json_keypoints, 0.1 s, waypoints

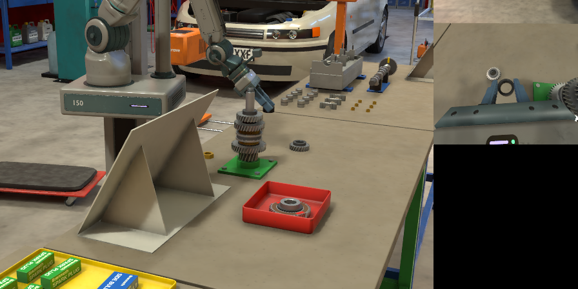R 134 534 950, 3 70 -71, 100 -6 -1, 34. Base. Camera 2010 659 1420, -94 -14 -30, -15 99 1
{"arm": {"points": [130.6, 449.1, 1035.3, 107.2, 535.2, 950.6, 161.3, 532.1, 949.8]}, "base": [0.0, 0.0, 0.000]}

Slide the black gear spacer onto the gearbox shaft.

{"arm": {"points": [166.3, 441.0, 1096.2, 155.3, 527.4, 1011.2, 195.4, 522.6, 1010.7]}, "base": [-0.3, 0.1, 0.001]}
